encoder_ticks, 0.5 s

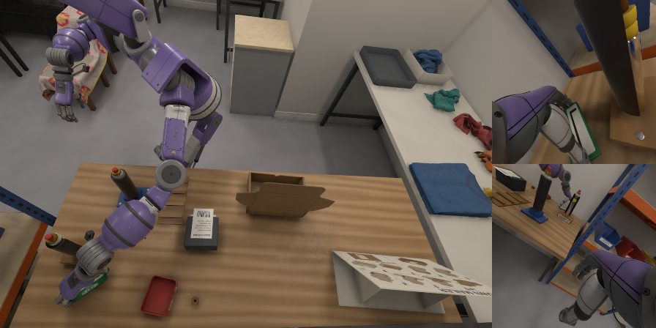R joints 28 70 -13 140 64 -60 7, 363 -193 120, 0 1 -100, 71 71 0, 68, tips 15 5 124, 21 88 125, 4 88 125, -12 88 122. L joints 78 48 -45 49 71 -47 -14, 640 453 40, 1 0 -100, -100 5 -1, 96, tips 15 15 122, 21 -106 124, 4 -106 125, -12 -106 122. Torso joints 419. Base. Camera 373 782 937, -43 -32 -84, -73 67 12
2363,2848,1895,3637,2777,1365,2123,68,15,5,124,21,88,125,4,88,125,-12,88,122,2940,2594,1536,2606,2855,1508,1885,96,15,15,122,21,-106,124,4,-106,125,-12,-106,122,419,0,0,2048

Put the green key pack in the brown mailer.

2363,2848,1895,3637,2776,1365,2123,68,15,5,124,21,88,125,4,89,125,-12,88,122,2954,2607,1541,2620,2855,1484,1889,91,15,1,126,20,-99,126,4,-103,125,-12,-104,122,419,0,0,2048
